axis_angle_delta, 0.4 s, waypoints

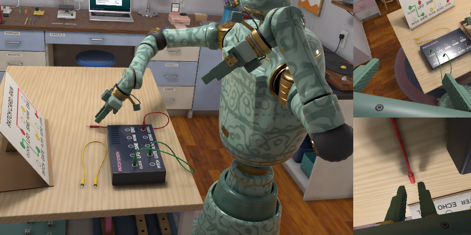R 578 -215 844, 57 -10 -81, 17 99 0, 21. L 360 287 1227, 63 -27 -73, -62 -74 -26, 110. Base. Camera 762 1135 1604, -31 -82 -48, -95 29 10

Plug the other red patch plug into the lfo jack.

right position: 0.3 0.1 -1.8; rotation: -0.07 0.37 -0.93 1.2
left position: 0.0 0.0 0.0; rotation: -0.59 0.78 -0.22 0.1
base: 0.0 0.0 0.0
